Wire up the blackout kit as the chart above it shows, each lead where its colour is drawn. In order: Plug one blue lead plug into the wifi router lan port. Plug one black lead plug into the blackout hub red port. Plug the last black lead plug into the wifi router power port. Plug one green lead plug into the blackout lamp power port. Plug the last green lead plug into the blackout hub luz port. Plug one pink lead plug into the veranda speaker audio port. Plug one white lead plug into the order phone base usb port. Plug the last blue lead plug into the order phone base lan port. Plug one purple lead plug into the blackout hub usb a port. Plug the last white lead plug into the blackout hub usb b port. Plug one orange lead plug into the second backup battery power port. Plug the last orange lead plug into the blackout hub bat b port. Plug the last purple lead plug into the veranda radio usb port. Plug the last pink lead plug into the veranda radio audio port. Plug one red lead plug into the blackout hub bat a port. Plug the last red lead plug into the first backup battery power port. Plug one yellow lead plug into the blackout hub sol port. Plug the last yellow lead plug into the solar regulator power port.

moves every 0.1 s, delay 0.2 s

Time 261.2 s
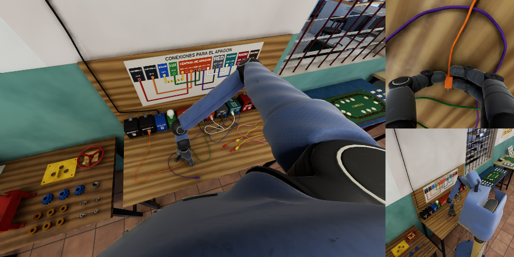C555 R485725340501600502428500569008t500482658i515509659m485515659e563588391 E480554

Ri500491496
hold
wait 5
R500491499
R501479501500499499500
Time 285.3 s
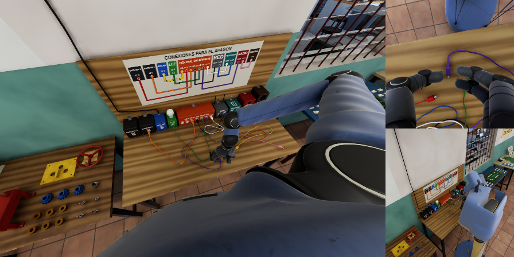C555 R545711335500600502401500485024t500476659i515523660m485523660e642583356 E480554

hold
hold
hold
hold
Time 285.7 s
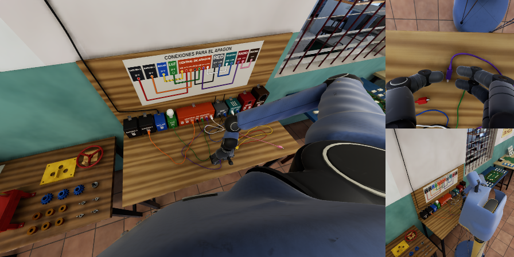C555 R545715335500600503403500476024t500476659i515523660m485523660e643585355 E480554

hold
R499505499
R499512499499499500500
R499515499
R499514499
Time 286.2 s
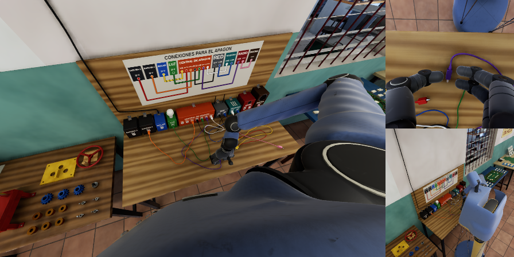C555 R545718335500600502403500475024t500476659i515523660m485523660e642587355 E480554

R499512498
R499509498
R500505499
hold
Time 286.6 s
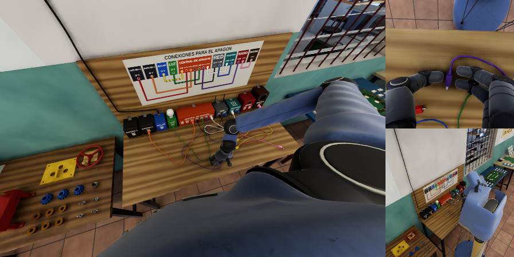C555 R545723335500600502403500475024t500476659i515523660m485523660e641590355 E480554

R500501499i500500501
Rt500499501
Rt500503501i500497501m500496500
Rt500504501i500496501
Ri500496501m500495501
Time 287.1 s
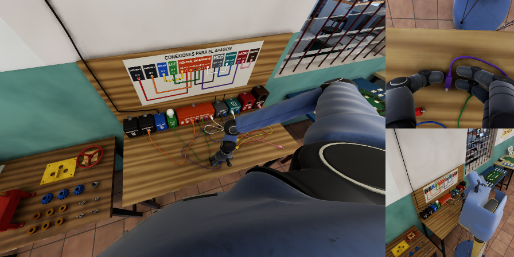C555 R545724335499600502403500475023t500477658i515522659m485522660e642590355 E480554

Rt500503501i500496501m500495501
Rt500503500i500496500m500495500
Rt500503500i500496500m500495500
Rt500503500i500496500m500495500
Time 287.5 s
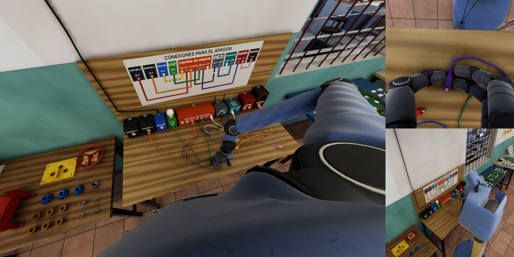C555 R545724335499600502403500475013t500481658i515517660m485516660e642590355 E480554

Rt500500501i500496501m500495500
Rt500498501i500496501m500501500
Ri500496501
Ri500495500
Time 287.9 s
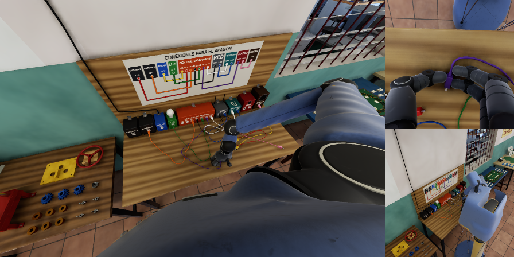C555 R545724335499600502403500475009t500482658i515513660m485512660e642590355 E480554

Ri500495500
R501502499501500500500t500503499i500499499m500498499
Rt500507497i500497498m500494498
Rt500510495i500494496m500491496
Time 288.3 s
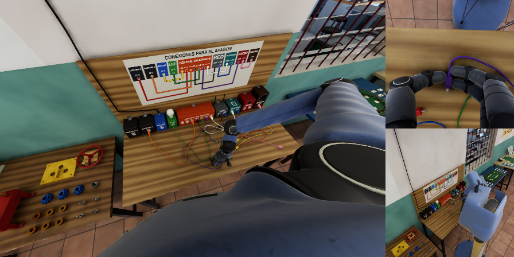C555 R545724335499600502403500475008t500482658i515510660m485514660e642590355 E480554

Rt500510495i500493497
Rm500492496
Ri500493497
hold
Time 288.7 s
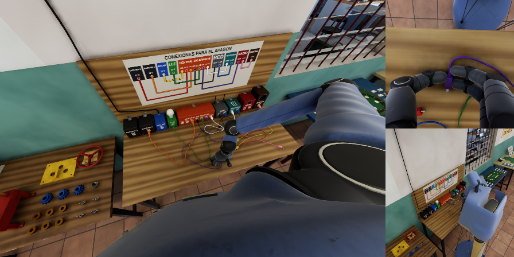C555 R545724335499600503403500475006t500484657i515510658m485513659e642590354 E480554

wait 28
R499499499500501500500
R499491499500504500500
R499480499499508499500
R499472499497518498500t500507497i500495498m500494498e498485506
